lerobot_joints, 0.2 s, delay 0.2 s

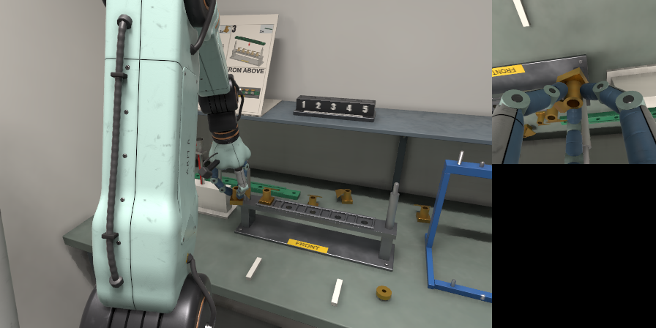R joints -17 2 117 -12 40 -26, 405 104 154, 20 -2 -98, 62 78 11, 16, tips 0 -17 147, 13 9 146, -13 8 146. Torso joints 191. Base. Camera -239 -214 558, 83 37 -42, 40 -92 -3
{"j1.pos": -17.1, "j2.pos": 2.4, "j3.pos": 117.4, "j4.pos": -11.8, "j5.pos": 40.1, "j6.pos": -26.1, "grip.pos": 11, "thumb_x.pos": 0.0, "thumb_y.pos": -16.5, "thumb_z.pos": 146.6, "index_x.pos": 13.4, "index_y.pos": 8.6, "index_z.pos": 146.2, "middle_x.pos": -13.5, "middle_y.pos": 8.1, "middle_z.pos": 146.3, "t1.pos": 191.3, "forward.pos": 0.0, "left.pos": 0.0, "turn_left.pos": 0.0}

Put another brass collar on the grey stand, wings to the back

{"j1.pos": -7.0, "j2.pos": 1.5, "j3.pos": 115.0, "j4.pos": 2.6, "j5.pos": 41.2, "j6.pos": -67.3, "grip.pos": 1, "thumb_x.pos": 0.0, "thumb_y.pos": -7.1, "thumb_z.pos": 141.7, "index_x.pos": 2.1, "index_y.pos": 2.7, "index_z.pos": 140.6, "middle_x.pos": -2.8, "middle_y.pos": 1.1, "middle_z.pos": 140.8, "t1.pos": 191.3, "forward.pos": 0.1, "left.pos": 0.0, "turn_left.pos": 0.0}
